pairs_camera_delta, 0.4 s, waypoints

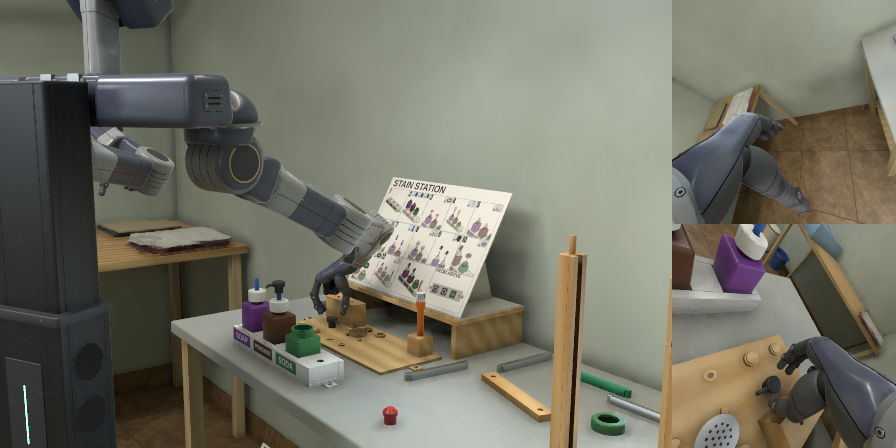R -10 208 1808, 4 97 25, -92 -6 39, 39, tips 15 19 124, 24 73 125, 6 74 125, -10 40 66, -21 39 59. L -577 -93 1956, 0 99 17, -45 15 -88, 96, tips 15 12 123, 21 -106 124, 4 -106 125, -13 -107 122, -28 -104 102. Base. Camera 564, 0 -99 -17

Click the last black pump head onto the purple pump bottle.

R: position x=+1 y=+19 z=+3 rotation rx=+0.0 ry=+0.5 rz=+0.1 grip=+1 thumb thumb_x=+0 thumb_y=+0 thumb_z=+0 index index_x=+0 index_y=+0 index_z=+0 middle middle_x=+0 middle_y=+0 middle_z=+0 ring ring_x=+0 ring_y=-1 ring_z=-1 little little_x=+0 little_y=+0 little_z=+0 | L: position x=+0 y=+0 z=+0 | base forward=+0 left=+0 turn_left=+0.0
